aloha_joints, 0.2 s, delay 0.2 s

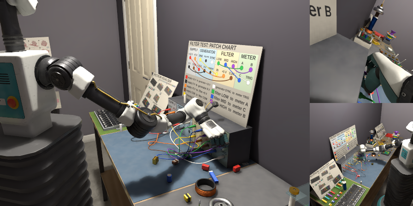R joints 14 48 59 -1 -95 123, 279 -738 99, 2 -30 -95, -76 -62 18, 0, tips 14 35 105, 19 56 109, 6 45 63, -10 44 55, -22 42 50. Torso joints 446. Base. Camera -703 -717 637, 91 27 -32, 27 -96 -3
[0.244, 0.836, 1.027, -0.019, -1.657, 2.140, 0.00, 0.014, 0.035, 0.105, 0.019, 0.056, 0.109, 0.006, 0.045, 0.063, -0.010, 0.044, 0.055, -0.022, 0.042, 0.050, 0.446, 0.000, 0.000, 0.000]

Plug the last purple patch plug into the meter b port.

[0.216, 0.850, 1.065, 0.005, -1.677, 2.152, 0.12, 0.014, 0.025, 0.106, 0.017, 0.067, 0.108, 0.006, 0.044, 0.065, -0.010, 0.043, 0.057, -0.022, 0.041, 0.051, 0.446, 0.000, 0.000, 0.001]
